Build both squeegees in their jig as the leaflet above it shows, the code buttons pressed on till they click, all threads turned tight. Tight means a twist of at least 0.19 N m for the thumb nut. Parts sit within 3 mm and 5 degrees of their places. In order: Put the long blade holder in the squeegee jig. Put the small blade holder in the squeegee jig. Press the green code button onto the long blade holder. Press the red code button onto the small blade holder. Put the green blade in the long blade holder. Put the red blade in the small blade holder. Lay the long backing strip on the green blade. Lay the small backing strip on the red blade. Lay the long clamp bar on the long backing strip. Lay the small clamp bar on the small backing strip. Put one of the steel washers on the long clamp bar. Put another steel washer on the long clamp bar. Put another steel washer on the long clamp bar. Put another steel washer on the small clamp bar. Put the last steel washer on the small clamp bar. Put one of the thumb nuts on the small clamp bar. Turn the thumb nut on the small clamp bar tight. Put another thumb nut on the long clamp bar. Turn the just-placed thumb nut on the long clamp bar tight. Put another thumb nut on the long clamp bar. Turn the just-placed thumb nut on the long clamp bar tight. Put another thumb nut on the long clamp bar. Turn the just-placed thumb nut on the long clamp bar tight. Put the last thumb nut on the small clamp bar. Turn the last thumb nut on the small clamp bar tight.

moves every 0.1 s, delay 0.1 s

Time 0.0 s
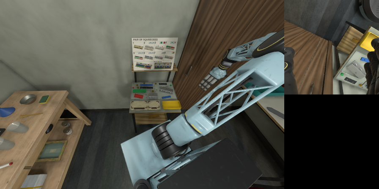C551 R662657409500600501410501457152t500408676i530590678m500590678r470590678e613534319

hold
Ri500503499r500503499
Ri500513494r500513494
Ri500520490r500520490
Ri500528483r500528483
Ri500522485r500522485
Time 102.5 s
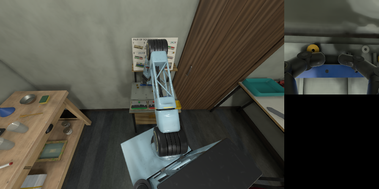C551 R521729484506586551600494499024t500475657i530625657m500523660r470625657e526570392

R501498482497500500500
R500499477496500499500
R501500473494500499500
R500500474494500500500
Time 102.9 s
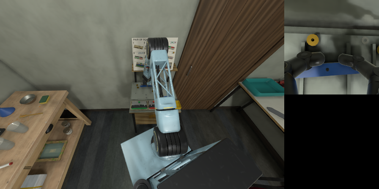C551 R522728479506587549600494499025t500475658i530625657m500523660r470625657e525566390

R500500476495501500500
R502500478495501500500
R500500487
R500500495
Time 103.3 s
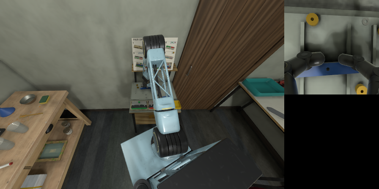C551 R521729467506591541600494499025t500475658i530625657m500523660r470625657e519563387

hold
hold
hold
hold
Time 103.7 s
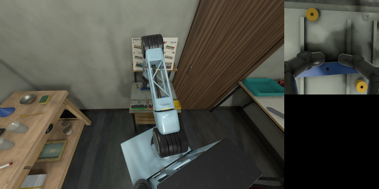C551 R522729466506591540600494499025t500475658i530625657m500523660r470625657e518562386

hold
R499491497499497498500
R498483494498492497500
R497483493496480493500
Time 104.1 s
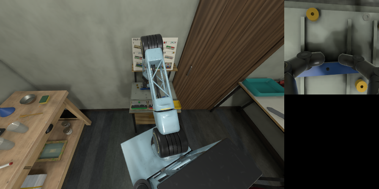C551 R522728465506592540600493501025t500475658i530625657m500523660r470625657e516562385

R500491494494470489500
R499496495492463488500
R498496495492461488500
R499496494492461489500
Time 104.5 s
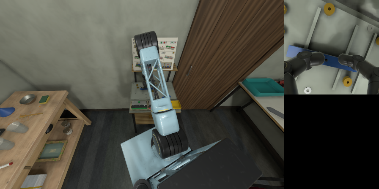C551 R521723463504594535590482538025t500475658i530625657m500523660r470625657e510558381

R499496494493461489500
R499496494493460490500e505497500
R498496494493460491500
R498496495493461493500
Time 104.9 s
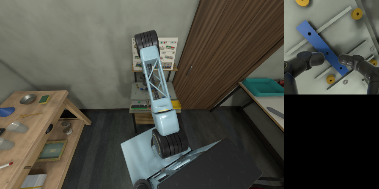C551 R520721460502596527551476583025t500475658i530625657m500523660r470625657e511557381

R498497495494463494500
R500497496495471496500
R499498497497480498500
R500498499498490499500
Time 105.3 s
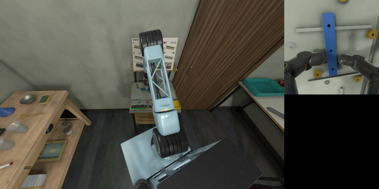C551 R519720458499598519501481598025t500475658i530625657m500523660r470625657e516556382

R500499500
hold
hold
R502509502
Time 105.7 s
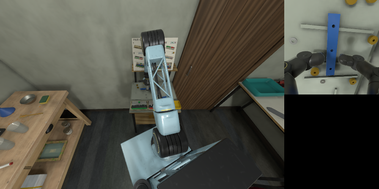C551 R519720458499599517491483598025t500475658i530625657m500523660r470625657e518556382

R503518504500501500500
R503522505
R501518504
R500510502
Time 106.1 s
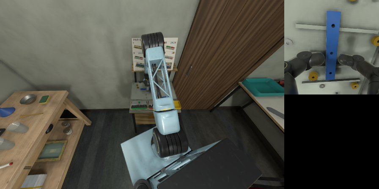C551 R520726459499599516492483598025t500475658i530625657m500523660r470625657e519561385

hold
hold
Rt500502500m500498500
Rt500505500m500495500
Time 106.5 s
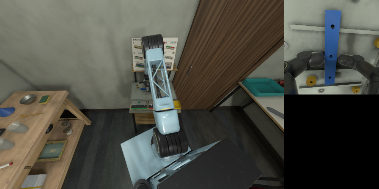C551 R520729460499599517493483598025t500475658i530625657m500523660r470625657e519563387

Rm500495500
Rt500505500m500495500
Rt500500499m500499499
Rt500502498i500497503m500495497r500497502
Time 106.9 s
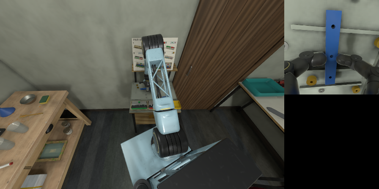C551 R520728460499599517493483598017t500478659i530625657m500519661r470625657e519563387

Rt500504497i500493506m500491495r500493506
Rt500505497i500493506m500490496r500493506
Rt500505498i500492506r500492506
Rt500504499i500492506m500495499r500492506
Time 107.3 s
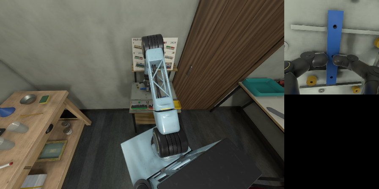C551 R520729460499599517493483598005t500482656i530619662m500510656r470618662e519563387

R500499500t500500502i500507494m500506504r500508494
R500497500
hold
Rt500499501m500503501
